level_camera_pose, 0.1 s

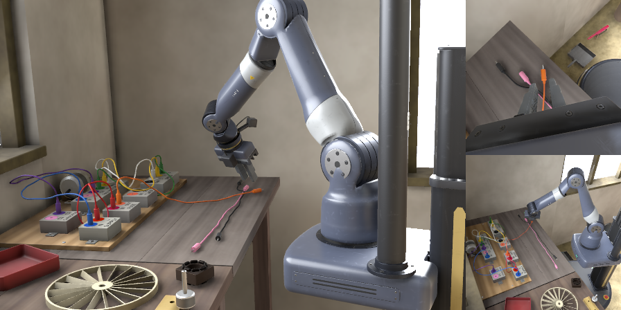R 29 399 1633, 35 84 42, 76 0 -65, 24. Base. Camera 458, -1 20 98, 100 4 0
R507600658535584542576500435024 B500500500

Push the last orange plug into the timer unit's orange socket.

R506601657537584539573499432024
